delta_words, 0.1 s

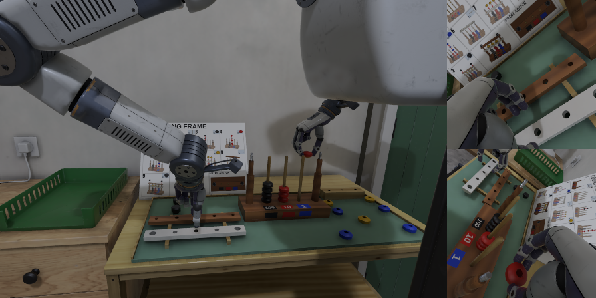R 290 210 795, 1 100 0, -100 1 -2, 25, tips 15 26 124, 23 68 125, 6 65 125, -10 42 56, -22 42 51. L -66 334 579, 0 100 0, 12 0 -99, 46, tips 15 -16 124, 24 -77 125, 7 -77 125, -10 -40 66, -22 -39 60. Base. Camera 411, 0 25 97, 100 -2 0

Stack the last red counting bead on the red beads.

R left 39 up 17 near 17 cw 10 close 15t502513497i499493498m500495498r500501499l500501499 L right 0 open 1t500500500i500499500m500500500r500500500l500500500 B500500500
